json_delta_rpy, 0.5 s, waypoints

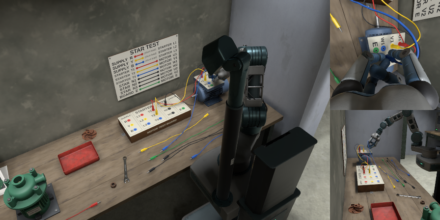R 602 -287 959, 55 9 -83, 58 -76 30, 0, tips 0 -12 158, 25 0 161, 0 -23 98, 5 0 141. Base. Camera -532 624 2006, 67 -32 -67, -49 -87 -7

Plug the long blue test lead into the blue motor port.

{"arm": {"position": {"x": 14.0, "y": 12.8, "z": -20.0}, "rotation": {"roll": 2.0, "pitch": 2.7, "yaw": -0.2}, "thumb": {"thumb_x": 0.0, "thumb_y": 0.1, "thumb_z": 0.0}, "index": {"index_x": -19.1, "index_y": 0.0, "index_z": -8.3}, "middle": {"middle_x": 0.0, "middle_y": -0.6, "middle_z": 0.0}, "ring": {"ring_x": 7.0, "ring_y": 0.0, "ring_z": -5.1}}}
